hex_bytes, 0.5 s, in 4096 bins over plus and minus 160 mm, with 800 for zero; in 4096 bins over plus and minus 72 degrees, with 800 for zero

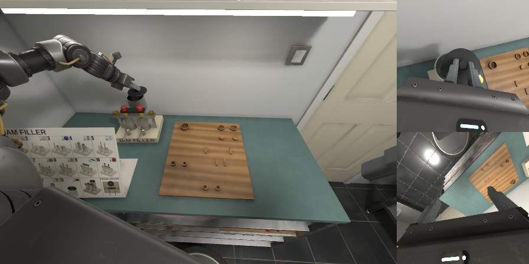R 249 162 55, -11 98 16, -83 -18 53, 110. L -309 388 673, 31 77 56, 87 -1 -48, 21. Base. Head 21 46. Camera 649, 0 72 69, 100 0 0

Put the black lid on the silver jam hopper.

8008008008008008000007646C18CA7F37F7818E48800800800800800
